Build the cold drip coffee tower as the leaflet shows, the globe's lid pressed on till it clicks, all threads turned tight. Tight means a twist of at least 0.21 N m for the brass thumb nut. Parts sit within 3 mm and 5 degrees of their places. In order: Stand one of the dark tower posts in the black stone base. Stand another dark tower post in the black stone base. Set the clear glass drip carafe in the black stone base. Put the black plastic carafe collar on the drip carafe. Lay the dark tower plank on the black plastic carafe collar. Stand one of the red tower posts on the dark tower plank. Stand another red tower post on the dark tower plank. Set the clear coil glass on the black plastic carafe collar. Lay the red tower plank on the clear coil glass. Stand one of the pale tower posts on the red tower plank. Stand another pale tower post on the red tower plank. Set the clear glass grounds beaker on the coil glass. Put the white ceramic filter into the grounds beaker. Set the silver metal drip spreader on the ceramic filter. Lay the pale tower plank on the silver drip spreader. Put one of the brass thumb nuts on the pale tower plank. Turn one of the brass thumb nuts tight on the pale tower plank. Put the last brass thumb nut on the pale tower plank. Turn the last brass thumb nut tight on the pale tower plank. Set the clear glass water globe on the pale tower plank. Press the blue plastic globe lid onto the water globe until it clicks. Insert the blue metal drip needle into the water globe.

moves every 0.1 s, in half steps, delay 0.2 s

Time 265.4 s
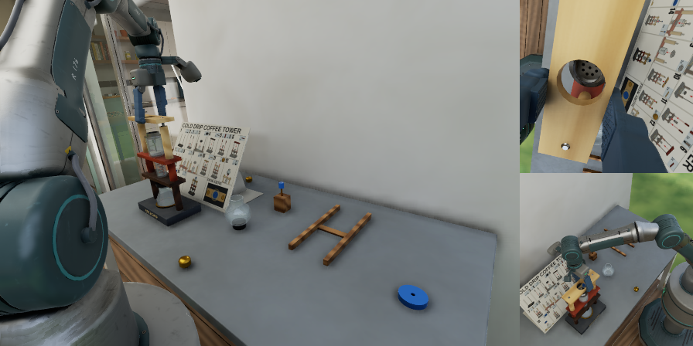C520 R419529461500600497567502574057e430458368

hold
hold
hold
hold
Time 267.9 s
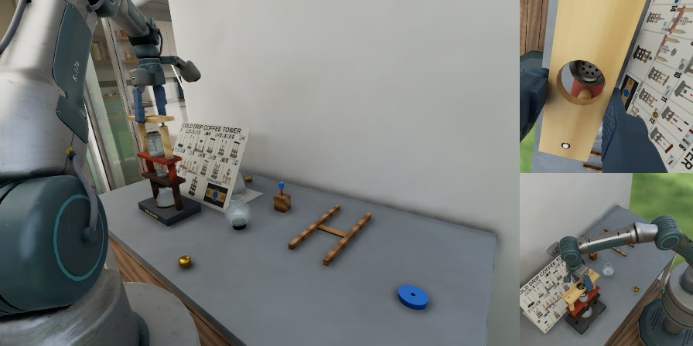C520 R419528461502600495567502575057e429459369

R500496496500498500500
hold
R500496496
hold
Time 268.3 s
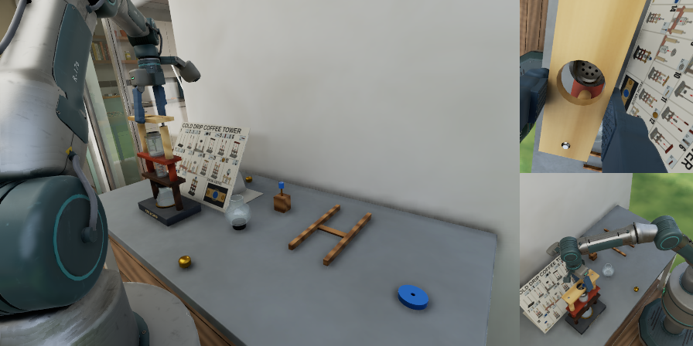C520 R418528461502600495567502574057e429459369

hold
R498486496
R498478496
R498472496
R500474496
R500480496
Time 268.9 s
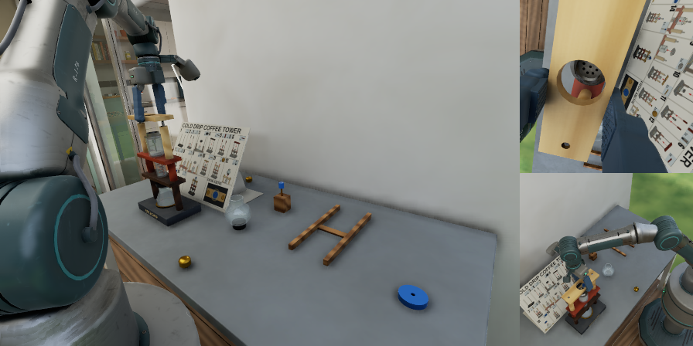C520 R418527461503600495567502574057e429459369

hold
hold
hold
hold
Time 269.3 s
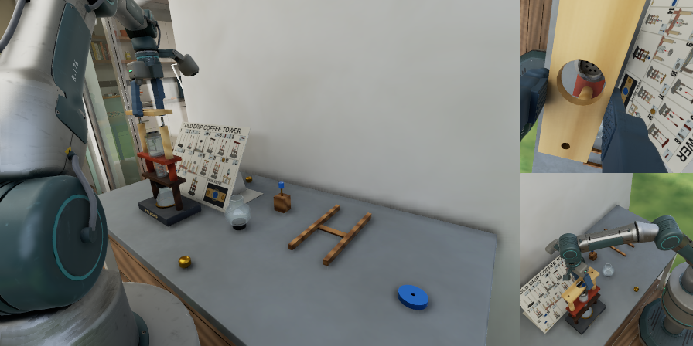C520 R418523461502600495566502575057e429459369

hold
R502500498502500502500
R504506498502502504500
R504508498
R502508498
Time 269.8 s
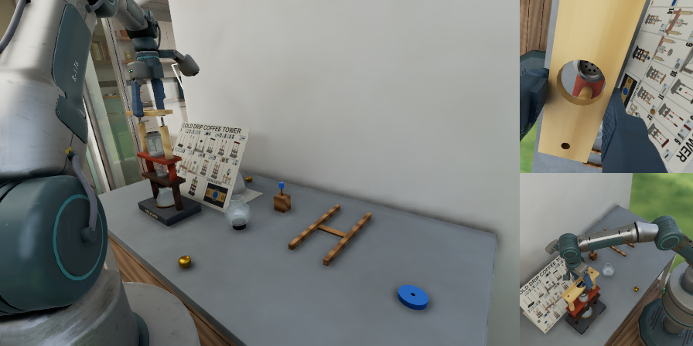C520 R418524461502600495566502575057e429459369

R500508496
R500508496
R500506496
R502506498
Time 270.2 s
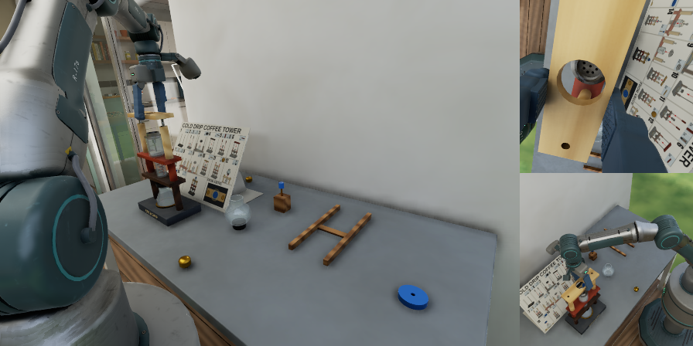C520 R418526461501600496567503574057e430459369

R502506498
R502508496
R500508496
R500506496
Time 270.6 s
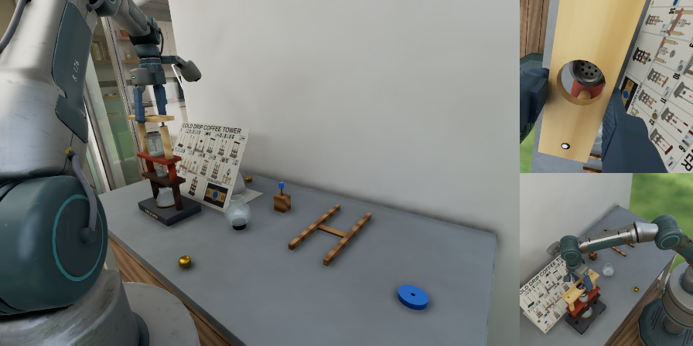C520 R419528461501600496567503574057e430459369

R500506498
R502508496
R502508496
R502506496
